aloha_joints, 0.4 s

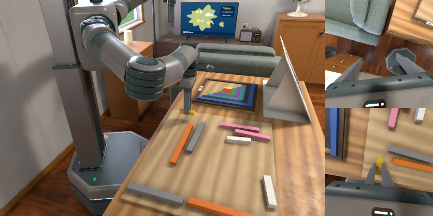R joints 81 68 -90 133 -98 86 86, 431 -330 59, 0 1 -100, -35 -94 -1, 21. L joints 107 68 -79 125 112 -108 62, 433 359 294, 0 0 -100, 0 -100 0, 128. Torso joints 581. Base. Camera 276 -1203 595, 5 86 -51, 100 -7 -3
[1.868, 1.180, -1.373, 2.183, 1.948, -1.884, 1.075, 1.00, 1.415, 1.181, -1.573, 2.323, -1.713, 1.498, 1.504, 0.17, 0.581, 0.000, 0.000, 0.000]

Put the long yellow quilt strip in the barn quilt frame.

[1.867, 1.180, -1.373, 2.183, 1.947, -1.883, 1.075, 1.00, 1.532, 1.025, -1.535, 2.243, -1.583, 1.585, 1.277, 0.14, 0.581, 0.000, 0.000, 0.000]
